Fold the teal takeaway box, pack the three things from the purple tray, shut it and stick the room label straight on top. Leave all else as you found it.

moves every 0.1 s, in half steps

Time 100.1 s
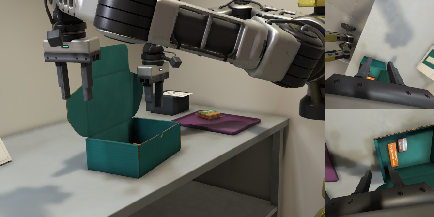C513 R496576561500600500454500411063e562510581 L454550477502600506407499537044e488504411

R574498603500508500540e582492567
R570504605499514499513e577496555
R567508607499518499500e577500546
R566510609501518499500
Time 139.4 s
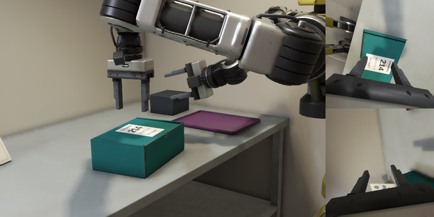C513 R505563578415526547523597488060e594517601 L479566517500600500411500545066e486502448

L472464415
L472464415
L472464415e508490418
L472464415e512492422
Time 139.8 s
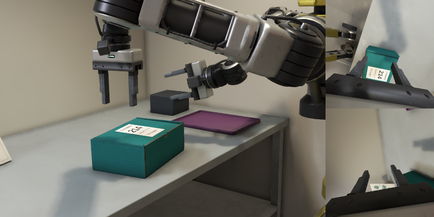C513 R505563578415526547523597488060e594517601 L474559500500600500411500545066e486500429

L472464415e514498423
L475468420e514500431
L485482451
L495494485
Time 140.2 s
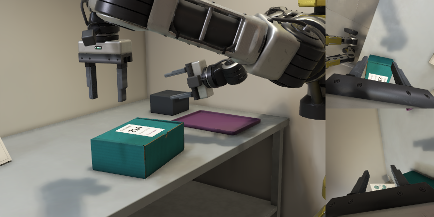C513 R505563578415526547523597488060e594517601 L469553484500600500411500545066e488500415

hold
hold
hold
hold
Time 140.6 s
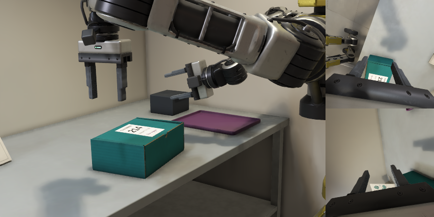C513 R505563578415526547523597488060e594517601 L469552485500600500411500545066e488499415

hold
hold
hold
hold
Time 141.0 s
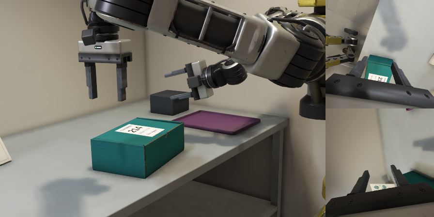C513 R505563578415526547523597488060e594517601 L469552485500600500411500545066e488499415

done
